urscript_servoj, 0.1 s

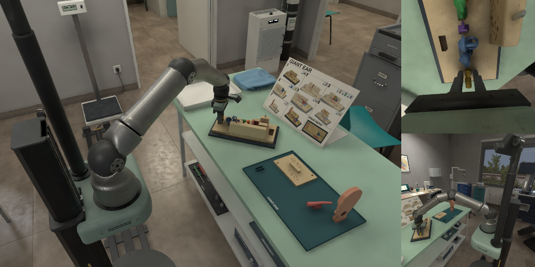R joints -23 60 11 68 -12 53 80, 614 320 50, 0 0 -100, -69 -72 0, 23. Torso joints 571. Base. Camera 48 -720 920, 31 71 -63, 91 -42 -2
servoj([-0.4011, 1.0492, 0.1996, 1.1801, -0.2164, 0.9317, 1.4001])
rq_move(202)
set_torso([0.571])
set_base([0.000, 0.000, 0.0000])

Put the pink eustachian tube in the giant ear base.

servoj([-0.3994, 1.0036, 0.2024, 1.1834, -0.2068, 0.9732, 1.3948])
set_base([0.000, 0.000, 0.0001])
